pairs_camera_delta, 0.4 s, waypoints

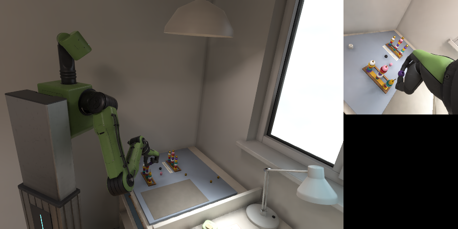R -125 308 1253, -4 93 35, 73 -22 65, 6, tips 17 31 107, 18 60 108, 7 44 66, -10 42 59. Base. Camera 1624, 7 -94 -33

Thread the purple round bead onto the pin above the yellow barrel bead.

position x=-1 y=+3 z=+1 rotation rx=-0.3 ry=+0.3 rz=+0.6 grip=-3 thumb thumb_x=+1 thumb_y=+1 thumb_z=-2 index index_x=+1 index_y=-4 index_z=-1 middle middle_x=+0 middle_y=+0 middle_z=+0 ring ring_x=+0 ring_y=+0 ring_z=+0 | base forward=+0 left=+0 turn_left=+0.0
